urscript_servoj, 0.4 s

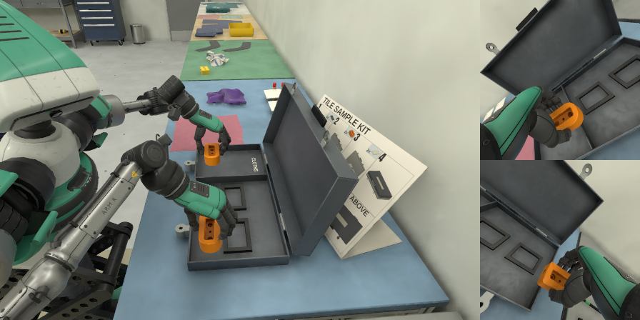R joints 122 64 -88 131 75 -84 67, 468 -166 150, 0 0 -100, 100 1 0, 42, tips 15 17 125, 21 74 125, 4 74 125, -13 75 122, -27 70 109. L joints 80 52 -47 131 59 -103 62, 468 147 138, 0 0 -100, -100 1 0, 43, tips 15 -17 124, 21 -74 126, 4 -74 125, -13 -74 122, -27 -70 109. Torso joints 174. Base. Camera 500 -591 627, 6 81 -58, 100 -7 0
servoj([2.1256, 1.1206, -1.5445, 2.2838, 1.3035, -1.4610, 1.1717]) # right
rq_move(142) # right
set_thumb([0.015, 0.017, 0.125]) # right
set_index([0.021, 0.074, 0.125]) # right
set_middle([0.004, 0.074, 0.125]) # right
set_ring([-0.013, 0.075, 0.122]) # right
set_little([-0.027, 0.070, 0.109]) # right
servoj([1.4031, 0.9075, -0.8286, 2.2874, 1.0348, -1.7982, 1.0831]) # left
rq_move(142) # left
set_thumb([0.015, -0.017, 0.124]) # left
set_index([0.021, -0.074, 0.126]) # left
set_middle([0.004, -0.074, 0.125]) # left
set_ring([-0.013, -0.074, 0.122]) # left
set_little([-0.027, -0.070, 0.109]) # left
set_torso([0.174])
set_base([0.000, 0.000, 0.0000])

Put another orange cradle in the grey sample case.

servoj([2.0912, 1.1093, -1.5647, 2.2474, 1.2622, -1.4256, 1.1557]) # right
rq_move(183) # right
set_thumb([0.016, 0.044, 0.118]) # right
set_index([0.020, 0.059, 0.123]) # right
set_middle([0.004, 0.066, 0.123]) # right
set_ring([-0.013, 0.071, 0.121]) # right
set_little([-0.027, 0.069, 0.109]) # right
servoj([1.3951, 0.8474, -0.8775, 2.2456, 0.9675, -1.7721, 1.0894]) # left
rq_move(180) # left
set_thumb([0.015, -0.040, 0.119]) # left
set_index([0.021, -0.063, 0.123]) # left
set_middle([0.005, -0.067, 0.124]) # left
set_ring([-0.012, -0.070, 0.121]) # left
set_base([0.000, 0.000, -0.0002])
